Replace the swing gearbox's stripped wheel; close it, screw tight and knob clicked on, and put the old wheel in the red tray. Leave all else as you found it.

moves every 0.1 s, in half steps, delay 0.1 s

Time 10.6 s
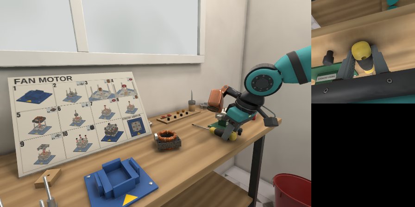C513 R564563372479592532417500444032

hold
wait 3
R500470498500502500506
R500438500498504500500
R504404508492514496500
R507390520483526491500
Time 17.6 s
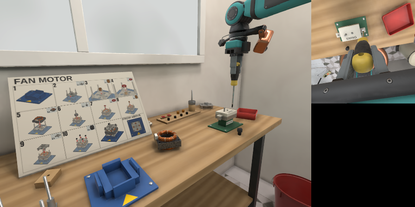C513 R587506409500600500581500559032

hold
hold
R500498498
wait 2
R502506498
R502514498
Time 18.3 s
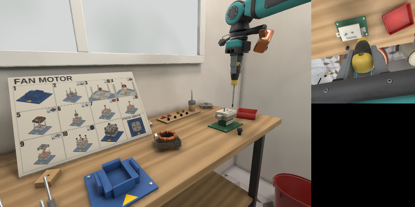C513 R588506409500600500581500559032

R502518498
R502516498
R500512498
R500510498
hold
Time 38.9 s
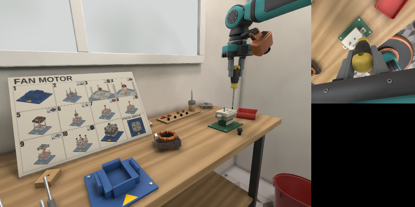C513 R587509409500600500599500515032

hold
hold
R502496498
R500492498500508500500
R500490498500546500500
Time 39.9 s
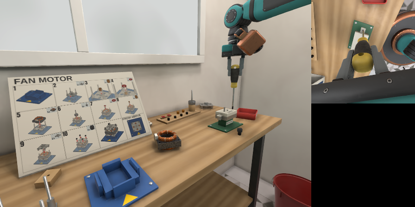C513 R587509409500600500585500448032

R500498500500630500500
R500498502500628500500
R502496502502628500500
R502496502502628500500
R502496500502630500500
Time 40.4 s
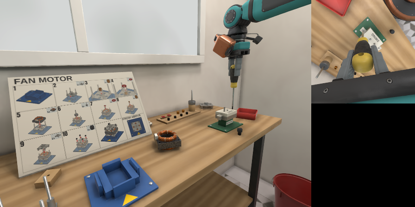C513 R586509410500600500499500400032

R502498500500628500500
R504498500500628500500
R504498500500628500500
R504496500502630500500
R504496498502630500500
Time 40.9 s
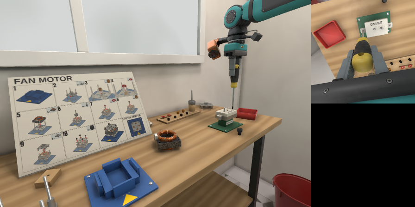C513 R587509410500600499414499449032

R504498498502628500500
R504498496500628500500
R504498496500628498500
R504498496500630498500
R504498496500630498500
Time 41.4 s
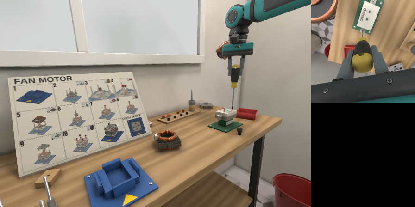C513 R588509410500600500412500548032

R502498494500628500500
R502498494500624500500
R500502496500588500500
R500506498500538500500
R500506500500470500500
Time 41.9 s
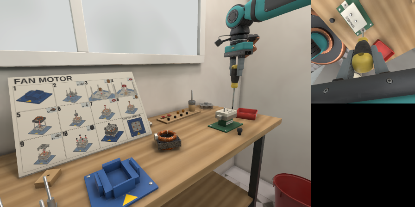C513 R588509409500600500482500598032

R500504500500416500500
R500502502500382500500
R500502502500370500500
R498502502500370500500
R498502500500370500500
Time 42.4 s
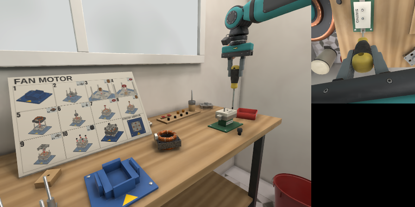C513 R588509410500600500422500562032

R498502500500370500500
R498502500500368502500
R498502498500368502500
R498502498500370502500
R498502496500370500500
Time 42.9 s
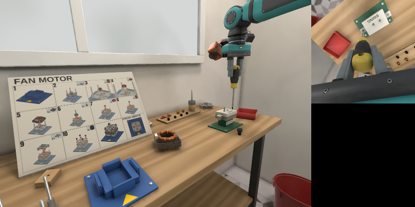C513 R587509410500600500406500465032

R498502496500370500500
R498502496500368500500
R498502496500368500500
R500502496498370500500
R500502496498370500500
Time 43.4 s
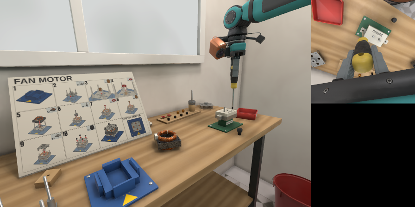C513 R586509410501600500482500402032

R502502494500370502500
R502502494500368502500
R502502494500368500500
R502502496500370500500
R502502496500370500500
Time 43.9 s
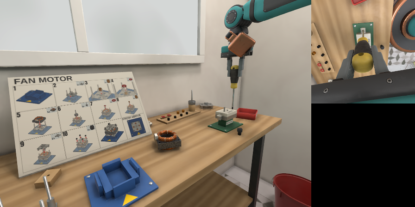C513 R587509409500600500575500434032

R504502496500370500500
R504502498500372500500
R504502498500406500500
R502502498500450500500
hold
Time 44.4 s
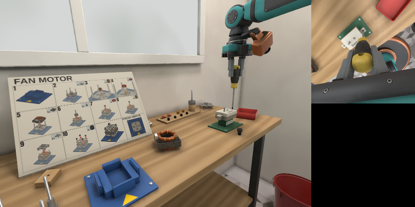C513 R587509409500600500598500518032

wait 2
R500496498
R500492498500506500500
R500490498500544500500
R500492498500588502500
R498496500500618502500
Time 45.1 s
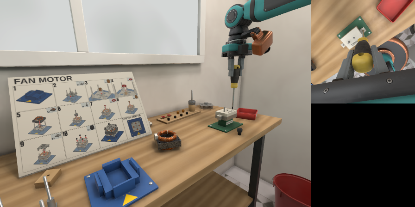C513 R587509408501600500599499513032

R498498500500626502500
R498498502500626500500
R498496502500626500500
R498496502500626500500
R500498502500620500500
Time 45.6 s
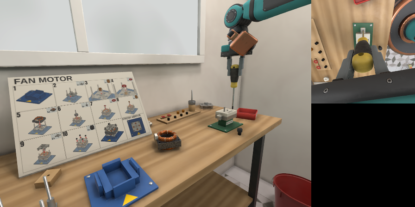C513 R587508409500600500567500425032

R500504500500582500500
R502508498502532502500
R502506496502468502500
R502502494502422500500
R500502496500396500500
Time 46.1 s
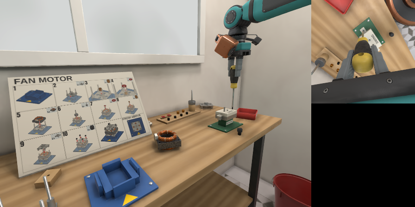C513 R587509409500600500524500403032

R500502496500388500500
R502502496500386500500
R502502496500384500500
R504502496500384500500
R504502498500392500500
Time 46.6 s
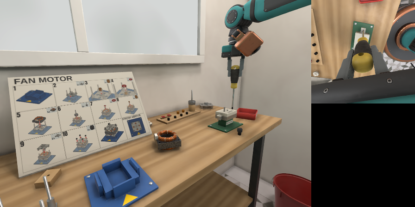C513 R587509409500600500589500454032

R502502498500426500500
hold
hold
R500502498500498500500
R500502498500498500500
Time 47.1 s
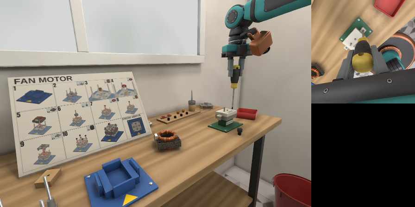C513 R587509409500600500600500503032

hold
R500496498500500500506
R498474498500504500500
R492452498500512500500
R478452499500536500500
R462472500500560500500
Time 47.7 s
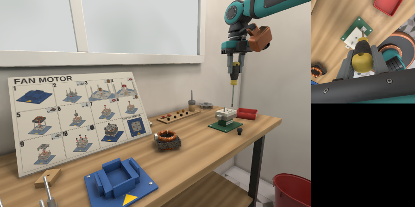C513 R586504408500600500600500499032

R450492499500576500500
R446496499500582502500
R446498497500582502500
R448498499500582502500
R446498499500582502500
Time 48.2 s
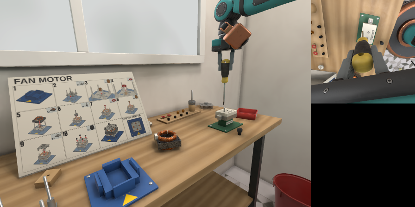C513 R575503409500600500581499442032

R448496499502582502500
R448496499502582500500
R448498499500582500500
R446498499500584502500
R446498499500584502500
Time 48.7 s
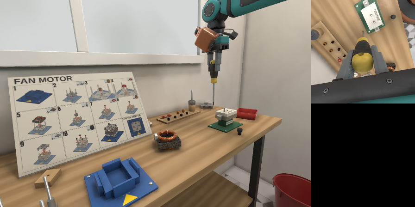C513 R562502409501600500528500404032

R448498497502582502500
R448498499500582500500
R448496499500582502500
R448498499500582502500
R448502499502582500500
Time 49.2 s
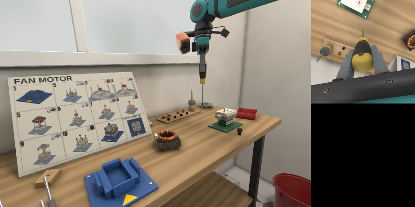C513 R550502409500600500463500407032

R450510499502580500500
R456540499500570500500
R466574498500556502500
R480594497500534502500
R492592498
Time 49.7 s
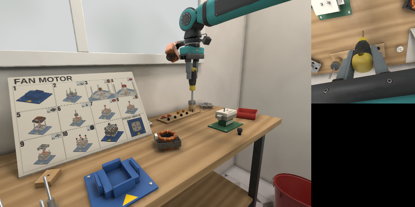C513 R539512409500600500420500441032

R500576498500504500500
R504556496
R517530479
R531514458
R548518433
